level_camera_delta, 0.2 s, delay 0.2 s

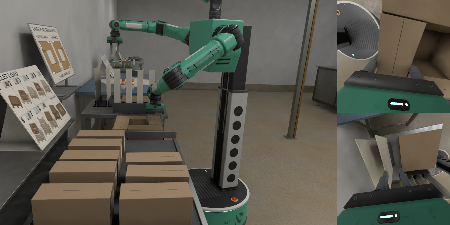R -411 108 2128, -1 100 -1, 99 1 11, 33. L -70 506 1640, 0 100 0, -99 0 -11, 80. Base. Camera 1267, 1 26 97, 100 -4 0

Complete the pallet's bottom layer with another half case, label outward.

R500500500 L501503500500500500486 B500500500
